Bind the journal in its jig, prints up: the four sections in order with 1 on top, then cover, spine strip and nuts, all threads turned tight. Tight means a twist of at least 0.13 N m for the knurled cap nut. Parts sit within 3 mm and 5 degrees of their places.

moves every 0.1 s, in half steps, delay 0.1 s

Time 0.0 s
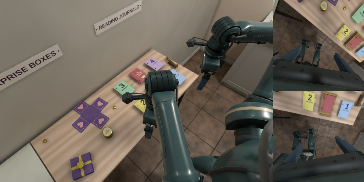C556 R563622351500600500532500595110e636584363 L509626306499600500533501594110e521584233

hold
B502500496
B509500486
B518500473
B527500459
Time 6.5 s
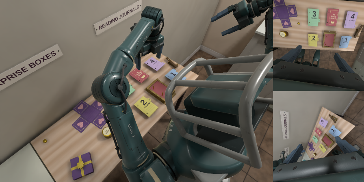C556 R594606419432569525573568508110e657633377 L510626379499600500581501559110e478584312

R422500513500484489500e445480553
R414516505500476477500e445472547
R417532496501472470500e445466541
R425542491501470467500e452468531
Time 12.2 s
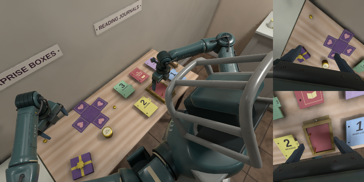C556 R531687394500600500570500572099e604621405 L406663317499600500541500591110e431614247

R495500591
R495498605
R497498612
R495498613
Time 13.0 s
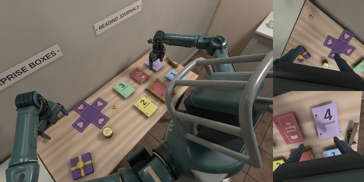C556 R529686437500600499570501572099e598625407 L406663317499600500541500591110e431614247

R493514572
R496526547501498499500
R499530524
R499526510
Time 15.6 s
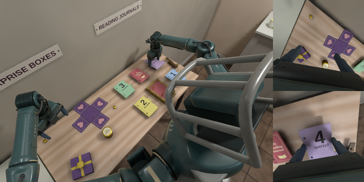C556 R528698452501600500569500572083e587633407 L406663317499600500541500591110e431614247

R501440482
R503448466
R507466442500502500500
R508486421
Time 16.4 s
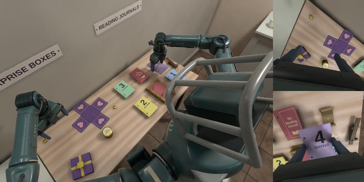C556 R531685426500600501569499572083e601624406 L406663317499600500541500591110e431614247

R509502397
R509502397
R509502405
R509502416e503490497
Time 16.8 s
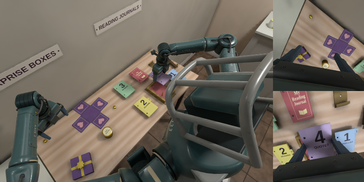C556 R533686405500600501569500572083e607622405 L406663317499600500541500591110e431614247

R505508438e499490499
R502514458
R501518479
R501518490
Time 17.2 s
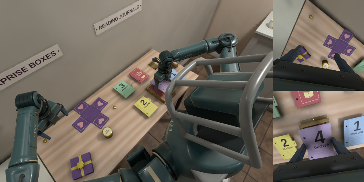C556 R534688393500600500569500572083e607621405 L406663317499600500541500591110e431614247

R500512497
hold
hold
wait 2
R500504500
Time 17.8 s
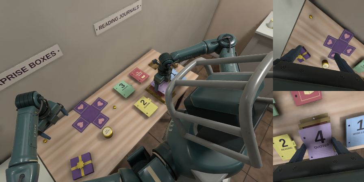C556 R534690392500600500569500572083e607622405 L406663317499600500541500591110e431614247

R499510501500498500500
R500514500
R500514500
R500518500
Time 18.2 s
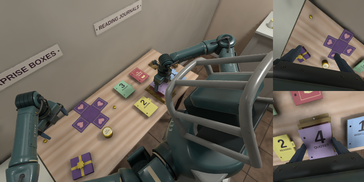C556 R534692392500600500569500573083e606623405 L406663317499600500541500591110e431614247

R500522500
R500522500
R500518500
R500512500
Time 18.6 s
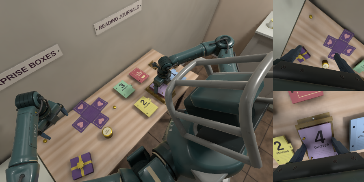C556 R534696392500600500569500573083e606625406 L406663317499600500541500591110e431614247

R500504500
hold
hold
R500502500500500500508
hold
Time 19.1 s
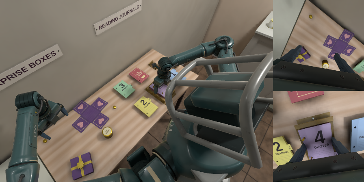C556 R534697392500600500569500573083e606626406 L406663317499600500541500591110e431614247

hold
hold
R500496500
R500488500
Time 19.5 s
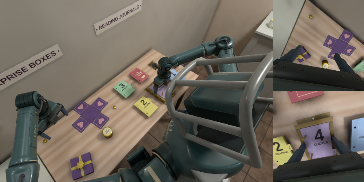C556 R534697392500600500569501573091e606626406 L406663317499600500541500591110e431614247

R500472500
R497454500
R489446500500500500519
R476454502
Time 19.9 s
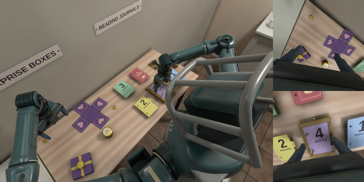C556 R534690392500600500569500573091e607624405 L406663317499600500541500591110e431614247

R456472502e456476499
R432490503e432484501
R414498505
R404502504
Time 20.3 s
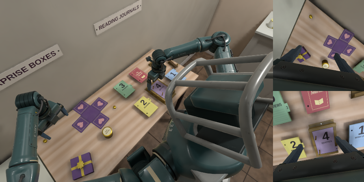C556 R523685393500600500569500573110e598619405 L406663317499600500541500591110e431614247

R398504504
R395504504
R397504505501502501500
R397504505
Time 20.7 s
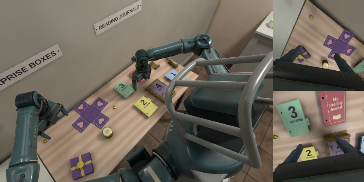C556 R501685394500600499569500573110e577621403 L406663317499600500541500591110e431614247

R404504504
R415506503
R434514505
R456526505
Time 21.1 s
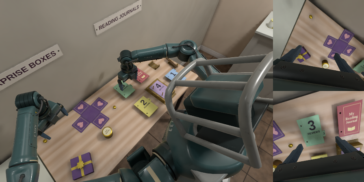C556 R482686395500600499569500572110e558624397 L406663317499600500541500591110e431614247

R476530504
R490528501
R497518500
R500508500
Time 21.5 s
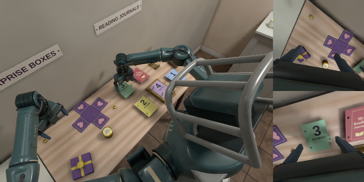C556 R477692395500600500569500572110e552628393 L406663317499600500541500591110e431614247

hold
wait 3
R500506500500500500493
R499512501
R499520501
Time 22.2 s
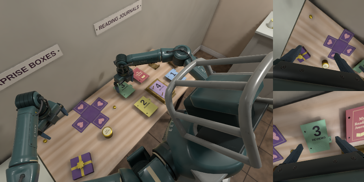C556 R477693395500600500569500572106e552629393 L406663317499600500541500591110e431614247

R499524501
R499524501
R500520500
R500516500
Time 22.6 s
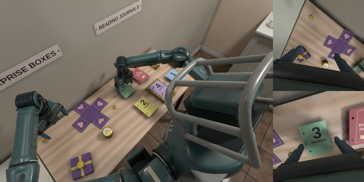C556 R477697396500600500569500572103e551631393 L406663317499600500541500591110e431614247

R500512500
hold
R500502500
R500500500500500500492
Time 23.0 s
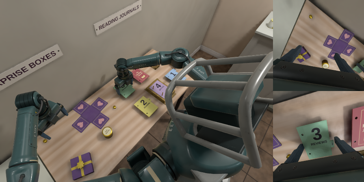C556 R477700395500600500569500572103e551633393 L406663317499600500541500591110e431614247

hold
hold
hold
hold
hold
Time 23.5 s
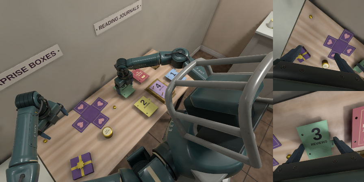C556 R477700395500600500569500572097e551633393 L406663317499600500541500591110e431614247

R500498500
R500490500500500500497
R500476500
R503454500e503468500
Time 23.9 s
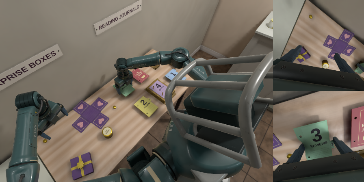C556 R477699395500600500569500572094e551632393 L406663317499600500541500591110e431614247

R504452499
R503474500
hold
hold
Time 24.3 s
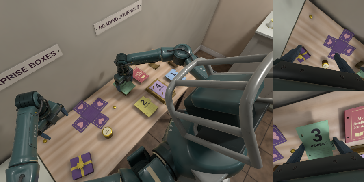C556 R478692395500600500569500572094e552627393 L406663317499600500541500591110e431614247

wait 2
R500498500
R501490499
R504482499
R514472500
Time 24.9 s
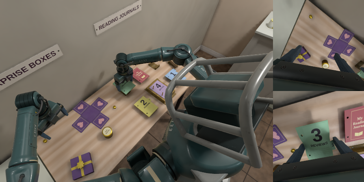C556 R478690395500600500569500572094e552627393 L406663317499600500541500591110e431614247

R531468500
R555478498
R576492497
R590500496
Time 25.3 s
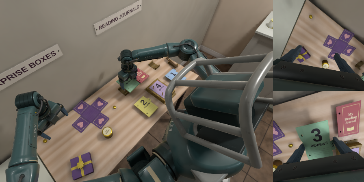C556 R486685395500600500569500572094e559623397 L406663317499600500541500591110e431614247

R598500495
R602500494
R605502494
R603502495e595490512
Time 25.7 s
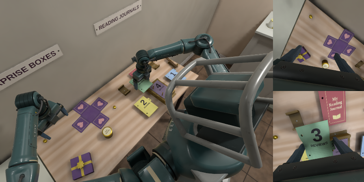C556 R507685394499600500569500572094e578621404 L406663317499600500541500591110e431614247

R602502494
R596500494
R586502495
R566506498
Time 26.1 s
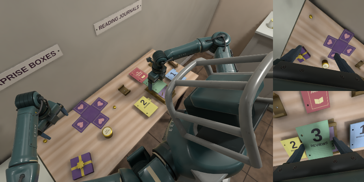C556 R528686392499600500569500572094e599620405 L406663317499600500541500591110e431614247

R547512498
R525516500
R511516500
R503510500
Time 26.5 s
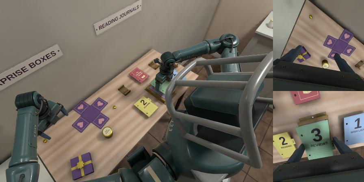C556 R536688392500600500569500572094e609622405 L406663317499600500541500591110e431614247

R500504500
hold
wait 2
R500504500
R499510499
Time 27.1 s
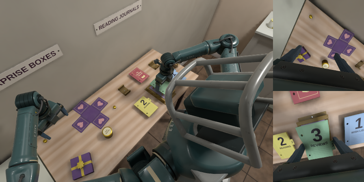C556 R536689392500600500569500572094e609622405 L406663317499600500541500591110e431614247

R499514499
R500514500
R500518500
R500522500
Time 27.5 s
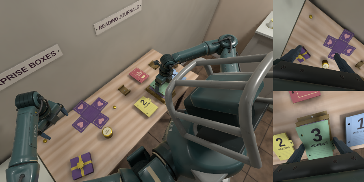C556 R536691392500600500569500572094e609624405 L406663317499600500541500591110e431614247

R500522500
R500518500
R500512500
hold
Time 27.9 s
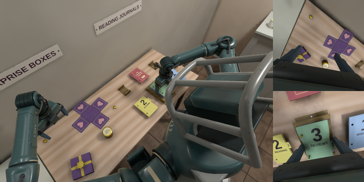C556 R536696392500600500569500572094e608626406 L406663317499600500541500591110e431614247

R500500500
hold
hold
R500500500500500500508
hold
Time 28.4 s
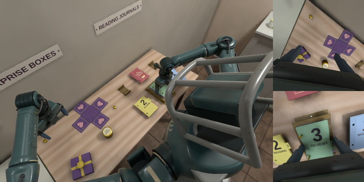C556 R536696392500600500569500572095e608626406 L406663317499600500541500591110e431614247

hold
hold
R500494500
R500486500
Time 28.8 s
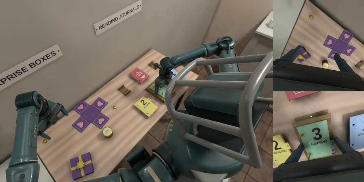C556 R536696392500600500569500572102e608626406 L406663317499600500541500591110e431614247

R500470500e499480496
R499452499
R490448490500500500508
R480460478
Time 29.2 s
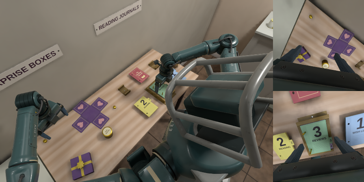C556 R536689392500600500569500572102e609622405 L406663317499600500541500591110e431614247

R463478461
R446492444
R434502433
R427504426e400486494
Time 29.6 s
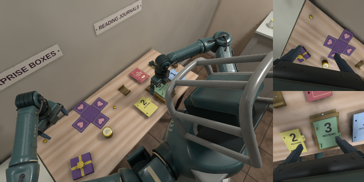C556 R527685382500600500569500572110e600619405 L406663317499600500541500591110e431614247

R429506427e402486488
R436506434e412492484
R450514448e431502485
R467526465
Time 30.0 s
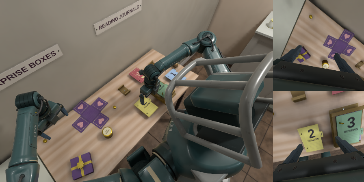C556 R513686368501600500569500572110e579617403 L406663317499600500541500591110e431614247

R481530479
R491528492
R499518499
R500508500
